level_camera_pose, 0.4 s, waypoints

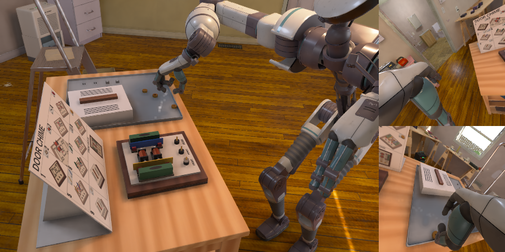R -51 644 1164, 0 100 0, -97 0 25, 13, tips 24 34 134, 26 82 136, 9 54 92. L 325 438 494, 0 100 0, 72 0 70, 119, tips 22 14 152, 30 -130 154, 6 -130 154. Base. Camera 732, 3 57 82, 100 -5 0
R487661541500600500403500525013t500500500i500500500m500500500 L581609373500600500572500570119t500500500i500500500m500500500 B500500500

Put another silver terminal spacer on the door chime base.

R481664577500600501424500566013
